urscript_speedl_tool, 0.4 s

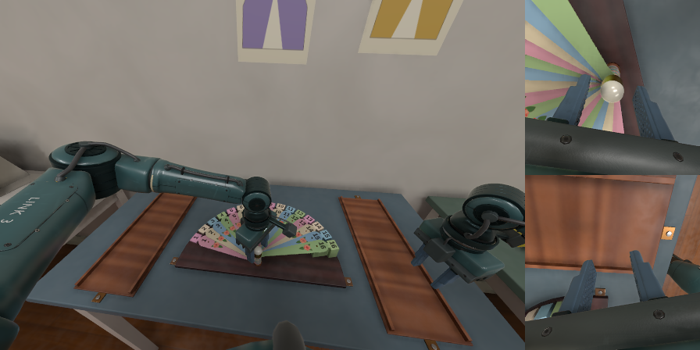R 381 411 210, 0 100 0, 18 0 -98, 40. L -14 457 295, 0 100 0, -62 0 -79, 50. Base. Camera 535, 0 56 83, 100 0 0

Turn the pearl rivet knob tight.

speedl(in_tool([0.000, 0.000, 0.000, 0.00, 0.00, 0.00]), a=5) # right
rq_move(162) # right
speedl(in_tool([-0.080, 0.066, -0.114, 0.00, 0.00, 0.02]), a=5) # left
rq_move(139) # left
set_base([0.000, 0.000, 0.000])
